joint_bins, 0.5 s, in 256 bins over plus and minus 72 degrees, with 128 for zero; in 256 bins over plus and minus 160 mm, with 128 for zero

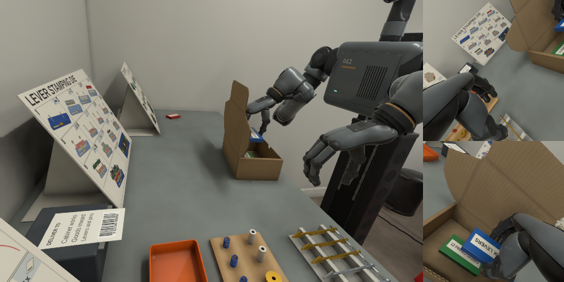R joints 17 16 -43 124 -10 -105 57, 482 -65 115, 1 -1 -100, 98 -20 1, 45, tips 17 15 123, 26 77 125, 6 77 124, -15 78 121. L joints 2 58 0 129 58 -74 11, 507 293 156, 1 0 -100, -91 42 -1, 57, tips 17 -10 124, 27 -83 125, 6 -83 125, -16 -84 121. Torso joints 642. Base. Camera 898 575 369, -35 -86 -38, -94 33 11

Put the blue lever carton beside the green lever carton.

132 125 123 120 127 131 133 80 128 128 128 128 128 128 128 128 128 128 128 128 128 128 128 128 128 128 128 152 128 128 128 128 128 128 128 128 128 128 128 128 128 128 128 128
